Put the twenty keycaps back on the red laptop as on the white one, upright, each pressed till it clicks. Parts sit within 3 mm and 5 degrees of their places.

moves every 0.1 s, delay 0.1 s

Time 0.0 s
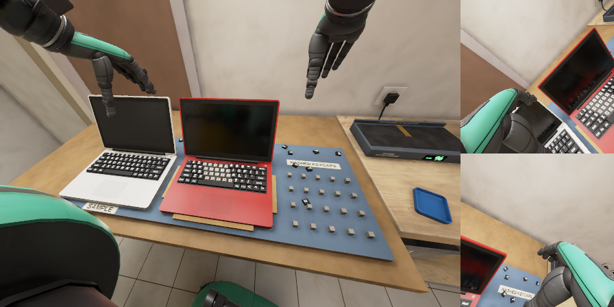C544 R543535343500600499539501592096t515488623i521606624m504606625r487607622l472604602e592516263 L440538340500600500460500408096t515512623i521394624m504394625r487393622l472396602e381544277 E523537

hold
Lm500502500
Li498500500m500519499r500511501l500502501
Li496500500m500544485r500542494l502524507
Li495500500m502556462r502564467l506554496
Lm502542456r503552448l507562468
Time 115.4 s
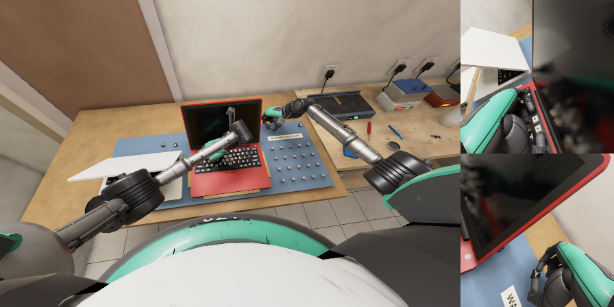C557 R546643378500600500437500578005t518532607i518559609m507545565r490543557l478542552e591578284 L487645344507597523599489513027t516482606i517425607m506457574r490460566l479461559e447585279 E493558

R505499491500515500500 L476479492498521500500i500499500
R503499489500515500500 L467477490497529501500i500501497e440495493
R504501490500515500500 L462476490497533502500i501502497e433488492
R505503491500516500500 L460477492497536502500
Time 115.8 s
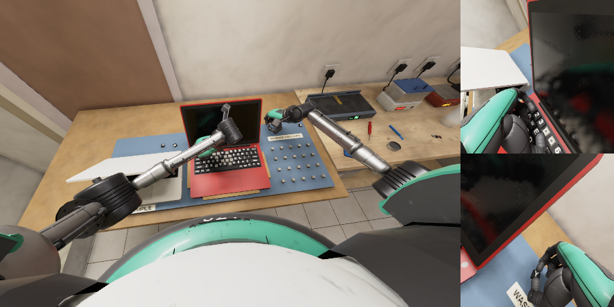C557 R548643375500600500455500589005t518532607i518559609m507545565r490543557l478542552e594579279 L479637341513597518599489487028t516482606i516423610m506457574r490460566l479461559e431585277 E493558

R505506492500515500500 L462481496497537503500
R504507492500515500500 L463484501497537503500
R504507492500514500500 L465490505498537504500
R504507491500514500500 L468494510498537504500
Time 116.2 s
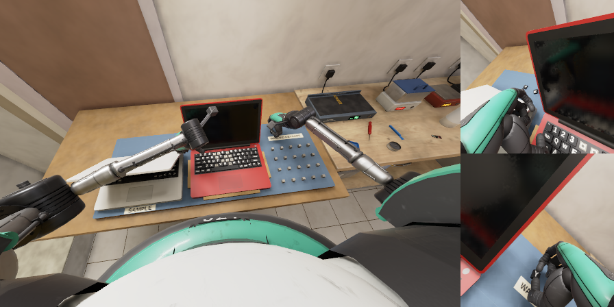C557 R550645371500600500475500597005t518532607i518559609m507545565r490543557l478542552e595582273 L464629339516598508580492441027t516482606i516424608m506457574r490460566l479461559e406577271 E493558

R503508493500510500500 L473498515499538504500
R502511497 L477501519499538503500
R501511500t499503498i501494497 L480505520500538503500
R500510500 L483509520500538503500
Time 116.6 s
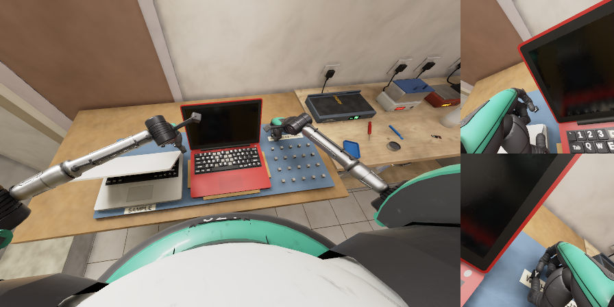C557 R551648369500600500489500599005t518532607i518559609m507545565r490543557l478542552e594585271 L452628344512599499539494408027t516482606i516424608m506457574r490460566l479461559e392567265 E493558

R499506500500501500500 L485513519501538503500
R500503500 L485515518502538502500
L485516517502538502500
L486517515502537502500
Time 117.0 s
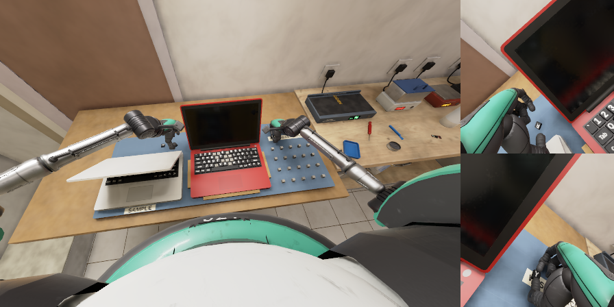C557 R551650369500600500490500599005t517532607i518559608m507545565r490543557l478542552e592586271 L446632352506600495487496401027t516482606i516424608m506457574r490460566l479461559e388562265 E493558

L488519513502535502500
L488521510503534501500
L489522506503532501500
L491521502503527500500
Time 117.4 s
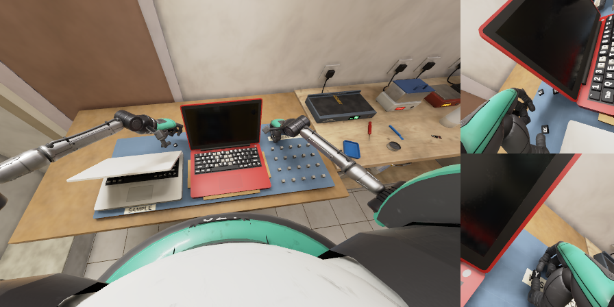C557 R551650369500600500490500599005t517532607i518559608m507545565r490543557l478542552e592586270 L440640357501600496442498419027t516482606i516424608m506457574r490460566l479461559e390560269 E493558

L495517499502520500500
L498509499502511500500e506504504
L500503500
hold
